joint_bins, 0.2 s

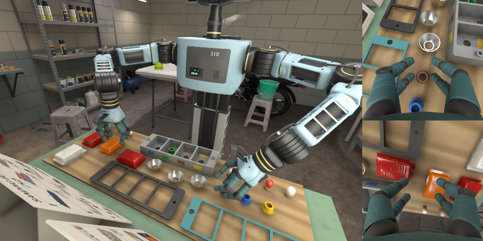R joints 81 52 -90 101 -97 85 -54, 481 -222 86, 0 0 -100, 23 -97 0, 53, tips 19 -35 131, 19 34 131, -19 34 131, -19 -34 131. L joints 87 66 -112 100 -58 42 -155, 481 205 50, 14 -60 -79, -98 -22 0, 33, tips 19 25 131, 19 -24 131, -19 -25 131, -19 25 131. Torso joints 729. Base. Camera 878 236 464, -81 -37 -47, -43 90 4

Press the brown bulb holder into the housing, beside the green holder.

128 128 128 128 128 128 128 121 128 128 128 128 128 128 128 128 128 128 128 128 128 128 128 128 128 128 128 74 128 128 128 128 128 128 128 128 128 128 128 128 128 128 128 128
